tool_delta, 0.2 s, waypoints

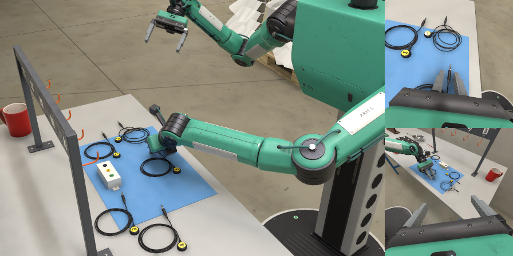R -109 521 1467, -32 58 -75, -95 -23 23, 110. L -113 747 1119, -33 72 61, 87 -2 49, 24. Camera 1615, 0 51 86, 100 0 0

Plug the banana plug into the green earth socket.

R500500500500500500500 L501501499
